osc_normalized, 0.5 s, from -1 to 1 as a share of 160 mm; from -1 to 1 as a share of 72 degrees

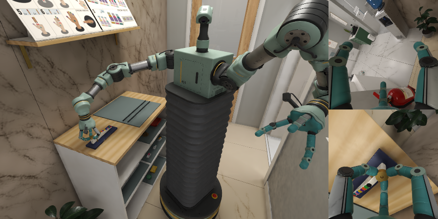R 617 -310 57, 0 0 -100, 64 -77 0, 20, tips 0 -21 132, 15 7 131, -14 11 132. L 250 524 392, 90 -13 -41, -26 -92 -30, 142, tips 0 82 147, 71 -41 147, -71 -41 147. Base. Camera 761 601 732, -53 -68 -51, -78 63 -1

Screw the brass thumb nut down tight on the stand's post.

[-0.007, -0.002, -0.002, -0.003, 0.002, -0.235, 0.93, 0.000, 0.018, -0.011, -0.025, -0.010, -0.017, 0.017, -0.021, -0.019, 0.000, 0.000, 0.000, 0.000, 0.000, 0.000, -1.00, 0.000, 0.000, 0.000, 0.000, 0.000, 0.000, 0.000, 0.000, 0.000, 0.000, 0.000, 0.000]
